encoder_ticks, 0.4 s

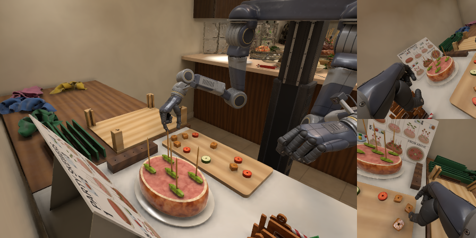R joints 16 1 10 110 24 -78 -8, 438 -269 71, 6 30 -95, 98 -19 0, 24, tips 15 20 124, 15 74 125, 6 43 74, -10 40 66, -21 39 60. L joints -1 20 34 105 50 -94 -46, 494 210 193, 27 -39 -88, -78 45 -44, 14, tips 17 -26 107, 18 -67 108, 6 -43 74, -10 -40 66, -21 -39 59. Torso joints 618. Base. Camera 965 328 489, -62 -66 -43, -73 68 1
2233,2056,2164,3301,2322,1163,1960,24,15,20,124,15,74,125,6,43,74,-10,40,66,-21,39,60,2037,2274,2438,3244,2612,975,1526,14,17,-26,107,18,-67,108,6,-43,74,-10,-40,66,-21,-39,59,618,0,0,2048

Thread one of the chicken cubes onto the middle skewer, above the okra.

2221,2034,2153,3287,2307,1210,1982,24,15,20,124,15,74,125,6,43,75,-10,40,66,-21,39,60,2037,2274,2437,3244,2610,974,1528,14,18,-26,107,17,-67,108,6,-43,74,-10,-40,65,-21,-39,59,618,0,0,2048
